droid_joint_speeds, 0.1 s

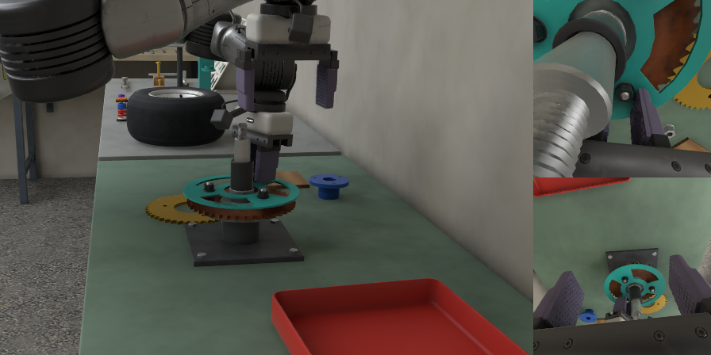R joints 81 58 -67 104 89 -106 -58, 505 -334 272, 0 0 -100, -97 -23 0, 94. L joints 79 5 -92 84 83 -85 -65, 488 -85 109, -6 -4 -100, -58 81 0, 23. Torso joints 372. Base. Camera 419 -1238 418, 7 96 -27, 100 -6 3

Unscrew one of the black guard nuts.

[0.00, 0.00, 0.00, 0.00, 0.00, 0.00, 0.00, 0.00, 0.03, -0.12, -0.04, -0.17, 0.05, -0.09, -1.78, 0.93, 0.000, 0.000, 0.000, 0.00]
